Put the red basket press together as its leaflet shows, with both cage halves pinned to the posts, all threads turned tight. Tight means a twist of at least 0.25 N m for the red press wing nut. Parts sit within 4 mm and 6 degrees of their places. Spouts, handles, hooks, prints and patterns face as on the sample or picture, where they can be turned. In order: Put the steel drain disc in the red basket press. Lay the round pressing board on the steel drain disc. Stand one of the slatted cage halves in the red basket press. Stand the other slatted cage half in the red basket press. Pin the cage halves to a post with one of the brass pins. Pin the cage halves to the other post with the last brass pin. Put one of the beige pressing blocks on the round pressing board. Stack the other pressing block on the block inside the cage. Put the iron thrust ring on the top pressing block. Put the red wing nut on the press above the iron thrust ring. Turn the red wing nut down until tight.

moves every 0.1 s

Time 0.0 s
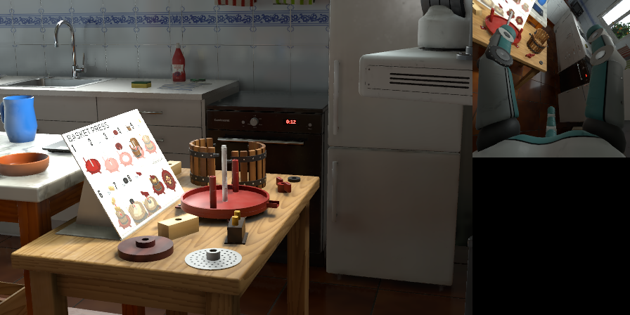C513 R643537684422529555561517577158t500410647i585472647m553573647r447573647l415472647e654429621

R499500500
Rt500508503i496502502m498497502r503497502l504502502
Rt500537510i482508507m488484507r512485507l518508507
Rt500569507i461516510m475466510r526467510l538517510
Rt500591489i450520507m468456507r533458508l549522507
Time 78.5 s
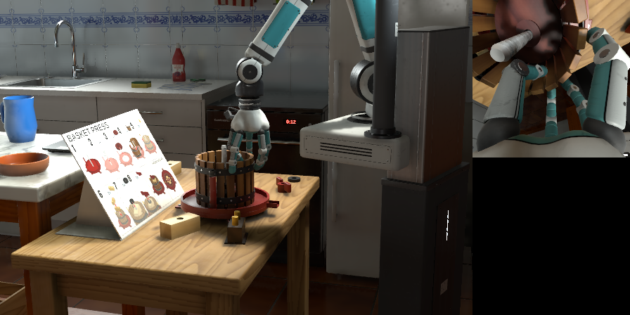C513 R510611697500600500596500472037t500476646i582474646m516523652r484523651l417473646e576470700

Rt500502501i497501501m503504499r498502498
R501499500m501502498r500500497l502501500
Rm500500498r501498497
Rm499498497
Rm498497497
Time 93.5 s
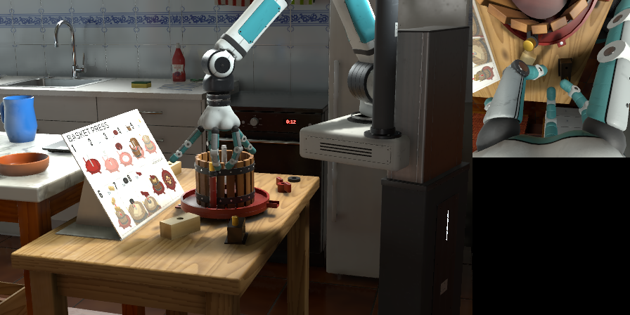C513 R491604663500600499538500407034t500475646i611464630m514520647r485520647l387463629e564474690

R509515479500530499500
R509515479500530500500
R509515479500531500500
R509515478500531500500
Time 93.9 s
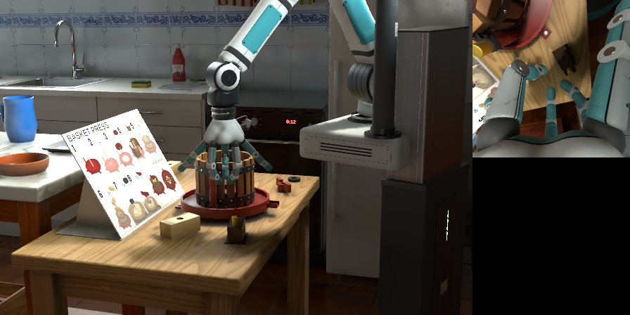C513 R494610654500600500493500400034t500475646i611464630m514520647r485520647l387463629e561476685

R509515478500531500500
R509515479499531500500
R510515480499530500500
R509513481500527500500
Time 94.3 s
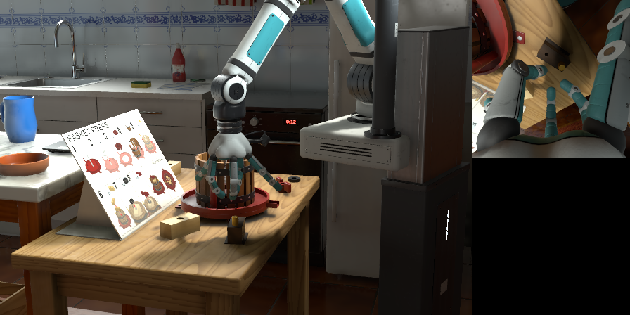C513 R498617645500600500451500413034t500475646i611464630m514520647r485520647l387463629e558479680

R507511483500524500500
R505508487500518500500
R504506492500512500500
R503502497500507500500
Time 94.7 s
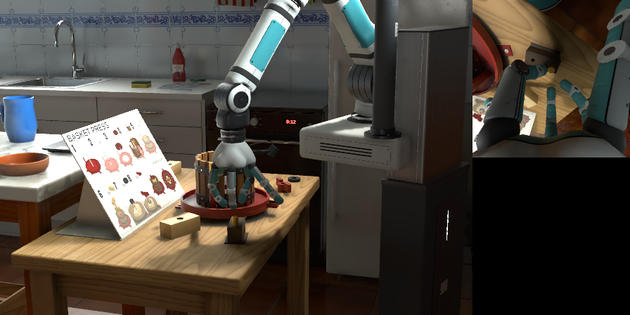C513 R499621640500600501433501426034t500475646i611464630m514520647r485520647l387463629e556481676

hold
R501499501
hold
hold
R501506501499499501500
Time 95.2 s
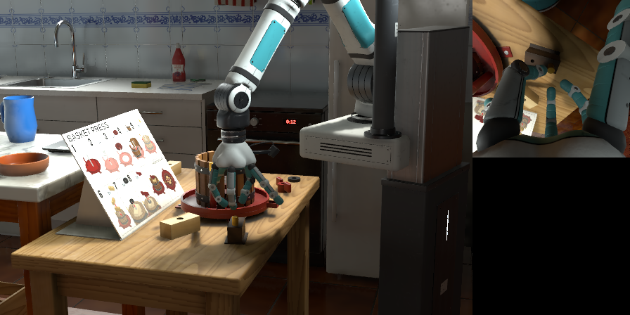C513 R500621639500600500431501428034t500475646i611464630m514520647r485520647l387463629e556481676

R501513501
R501518501500499500500
R500519501500499500500
R500515501
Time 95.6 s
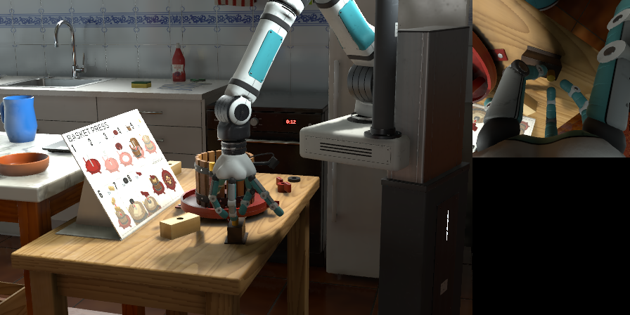C513 R500629640500600500432500427034t500475646i611464630m514520647r485520647l387463629e552484673

R501510501
R501505501
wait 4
Rt500503500m498497500r502497500
Rt500505500m497495500r503496500
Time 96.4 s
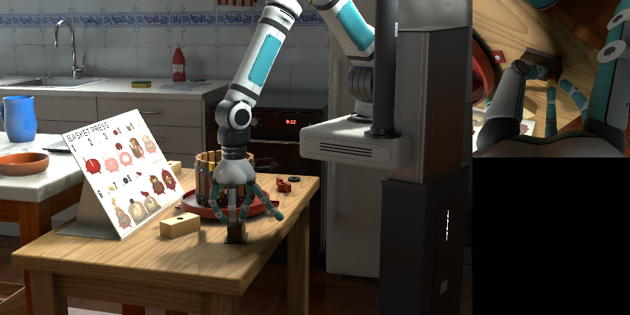C513 R500631640500600500432500427033t500476646i611464630m514520647r486520647l387463629e550485672

Rr503496500
Rt500505500m497495500r503496500
Rt500505500m496495500r503496500
Rt500505500m496495500r503496500
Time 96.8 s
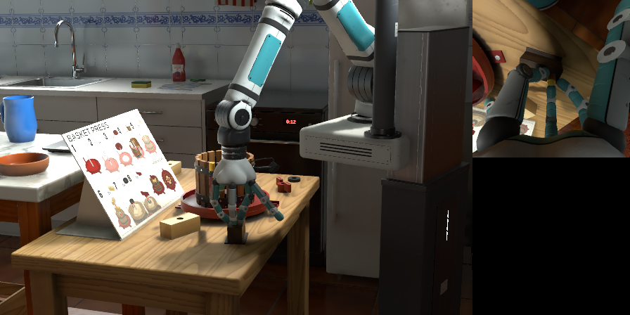C513 R500631640500600500432500427022t500481647i611464630m511515647r489516647l387463629e550485672

Rt500505500m496495499r503496500
Rt500505500m496495499r503495500
Rt500500499m499499499r503495500
Rt500503498m498496498r502497498
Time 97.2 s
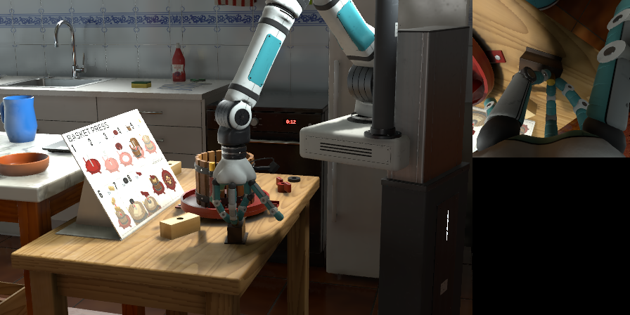C513 R500631640500600500432500427013t500485647i611464630m508511648r491512648l387463629e550485672

Rt500510494i499501501m495492494r505493494l502501502
Rt500514493i495502504m493491494r506493494l506502505
Ri493502506l507503507
Rt500512494i493502505
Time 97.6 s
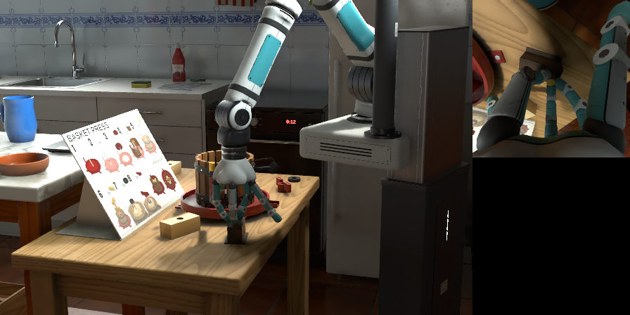C513 R500631640500600500432500427011t500486646i607465635m507511647r492511646l391464632e550485672

Rt500511494i496501503r506492495l506502505
Ri497501502m494491494r506492494l506502505
Rl506502505
hold
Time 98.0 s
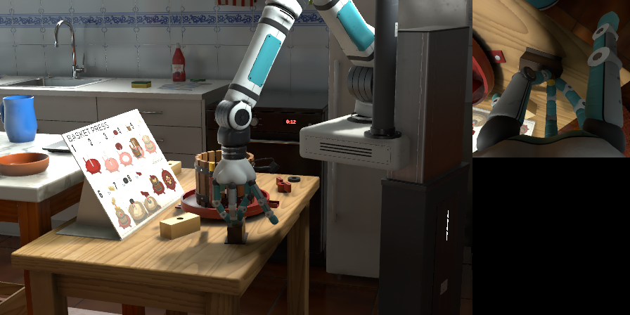C513 R500631640500600500432500427011t500486646i599468641m507511647r492511646l397467638e550485672

hold
hold
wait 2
R501496501
R501492501
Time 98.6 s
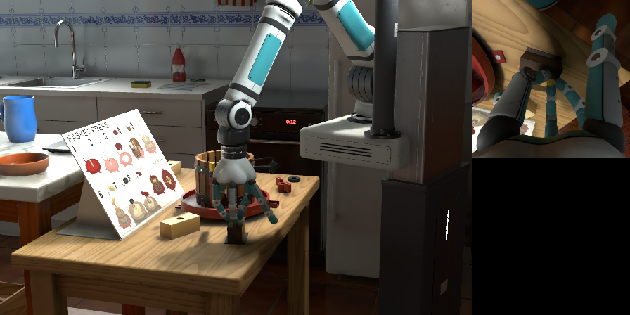C513 R500630640500600500432500427011t500486646i597468642m507511647r492511646l400468640e551485672

R501484500
R501474500500501500500
R501461500500504500500
R501450501500508500500
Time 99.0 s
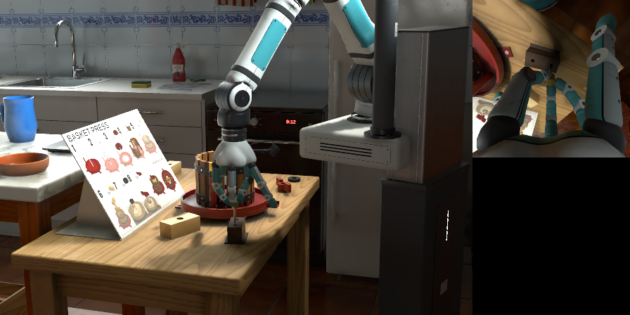C513 R500617640500600500429500429011t500486646i597468642m507511647r492511646l400468640e557480676

R500442502500513500500t500512493i503499498m494490494r506491495
R500439504500517500500t500513492m493489493r506490494
R501444515500520500500t500515491m492488492r507489493
R501455533500523499500t500516490m492487491r508488491
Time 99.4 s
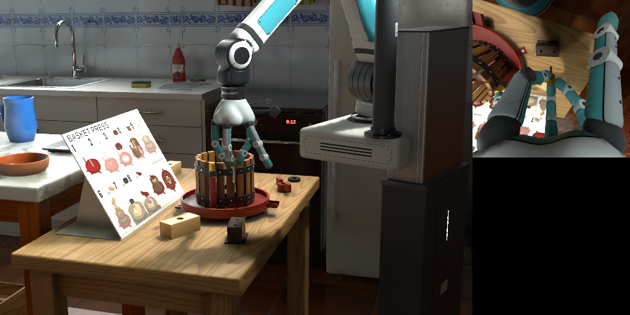C513 R500593644499600500413499450011t500487646i598468641m507511647r492511646l400468640e571472686

R501471549500523499500r508488492
R501486558500521500500
R502496562501519500500
R502500563501519500500
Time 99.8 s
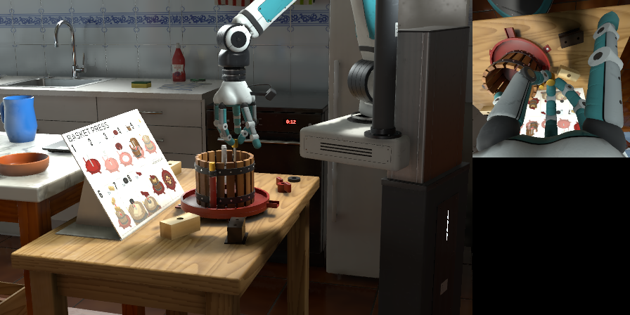C513 R500588669500600499402500479010t500487646i599468641m507510647r492511646l400468640e580469695

R501501563501518500500
R501500563501518500500
R501500564501518500500
R502500564501519500500
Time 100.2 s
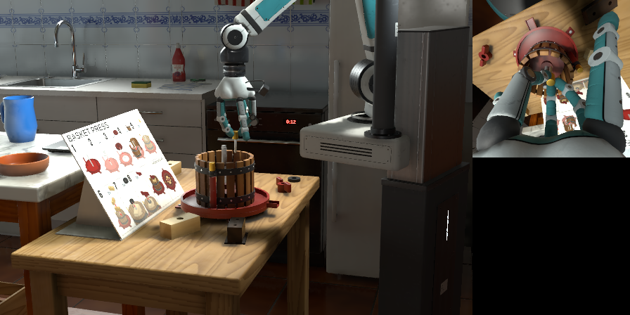C513 R500588692500600499400500503010t500487646i599468641m507510647r492511646l400468640e585468700

R502500563501519500500
R501500563501518500500
R501502560501517500500
R501505555501516500500
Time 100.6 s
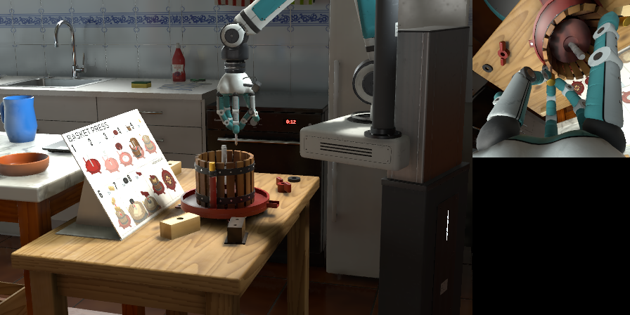C513 R500588721500600499406500533010t500487646i599468641m507510647r492511646l400468640e584468703

R501510541501512500500
R501515522501506500500
R501515508
R501508502501500500500
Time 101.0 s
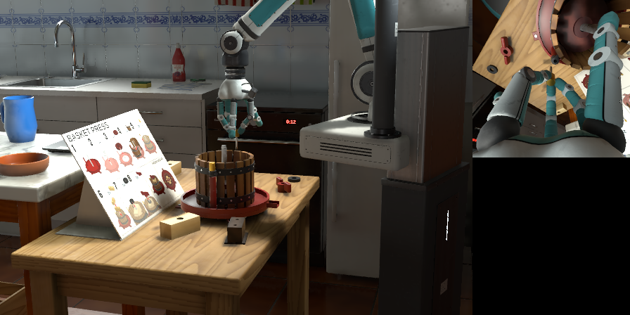C513 R500593729500600500409500541010t500487646i599468641m507510647r492511646l400468640e578469706

hold
hold
hold
hold
R499500496
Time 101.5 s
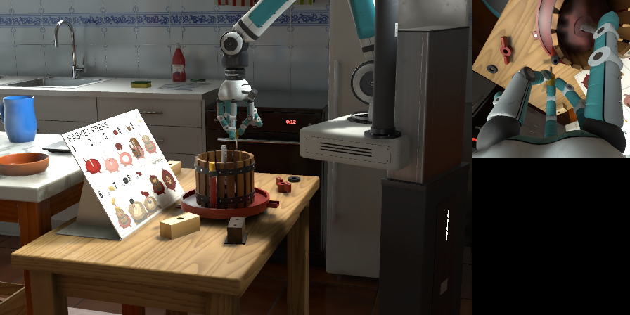C513 R500594729500600500409500541010t500487646i599468641m507510647r492511646l400468640e578469706

R498501492499500500500
R499503492498500500500
R500503495
R501502498
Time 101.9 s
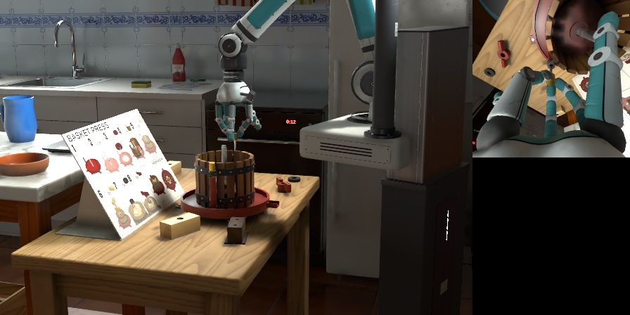C513 R499595726500600499409501541010t500487646i599468641m507510647r492511646l400468640e577470706

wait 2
R501499500
hold
R501501500
R501502500
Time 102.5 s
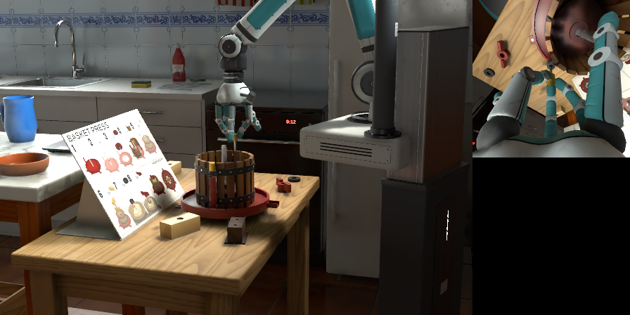C513 R499596726500600498409501541010t500487646i599468641m507510647r492511646l400468640e576470706

R501503500
R501504501
R502504501
R502503500
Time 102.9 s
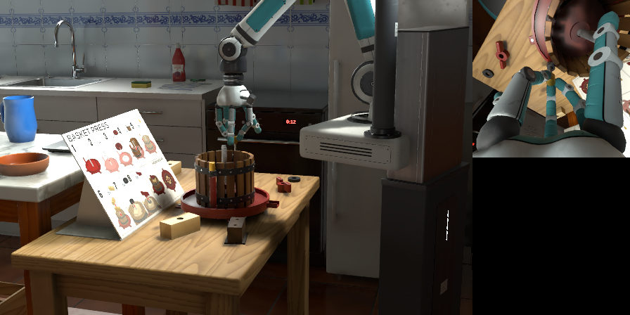C513 R499598726500600498409501541010t500487646i599468641m507510647r492511646l400468640e575470706

R502503500
R502504500
R501504501
R501504501
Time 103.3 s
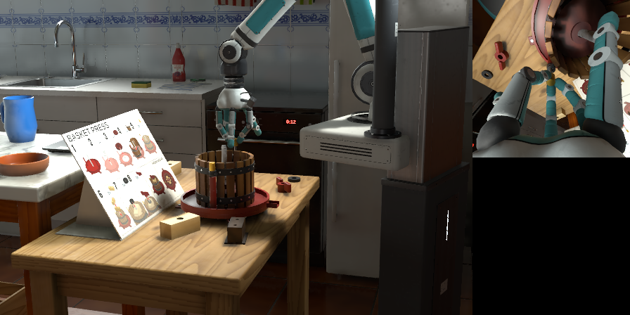C513 R499600726500600498409501541010t500487646i599468641m507510647r492511646l400468640e574470707

R501504500
R501505500
R501505500
R501505501
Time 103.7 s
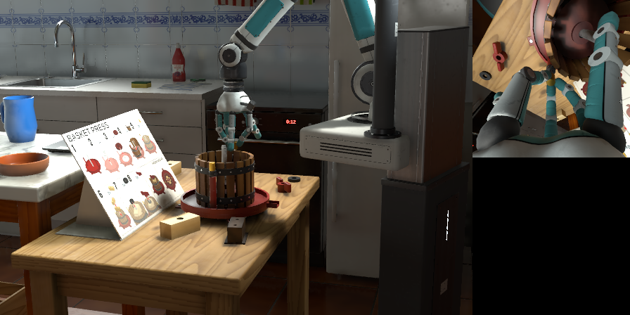C513 R499602726500600498409501541010t500487646i599468641m507510647r492511646l400468640e572471707

R501504500
R501504500
R501505500
R501505500
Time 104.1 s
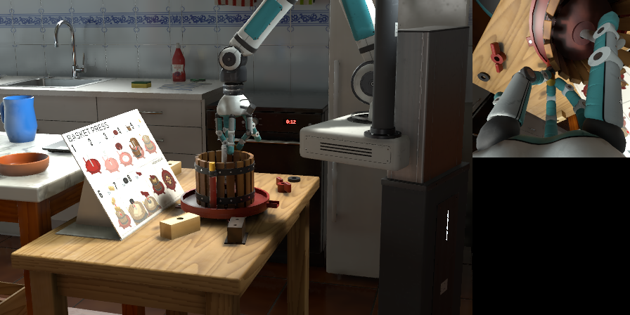C513 R499605726500600498409501541010t500487646i599468641m507510647r492511646l400468640e570471708

R501503500
R501502500
R502501501500500501500
hold
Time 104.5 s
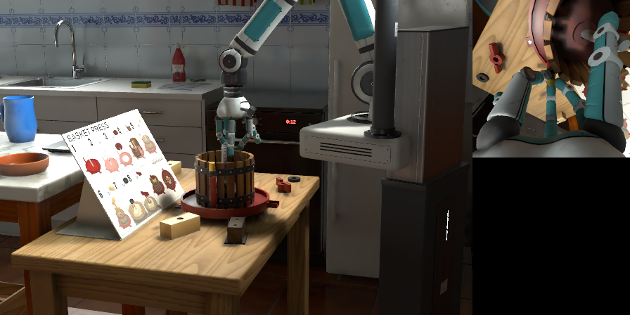C513 R499606726500600498409500541010t500487646i599468641m507510647r492511646l400468640e569472708

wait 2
Rt500508495m496494496r504494496
Rt500501500i501500500m500499500r500499500
Rt500499500m500501500r500501500
Rm500501500r500501500
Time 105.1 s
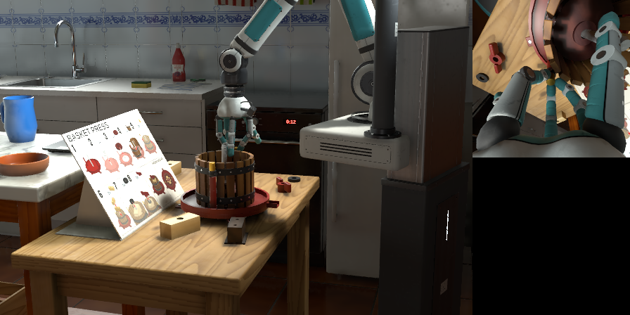C513 R499606726500600498409500541013t500485647i599468641m508511647r491512647l400468640e570472708

R501499500t500500499m500501499r500501499
Rt500499499i499500501m501501499r499501499
Rt500496499m503503499r497503499
Ri499500501
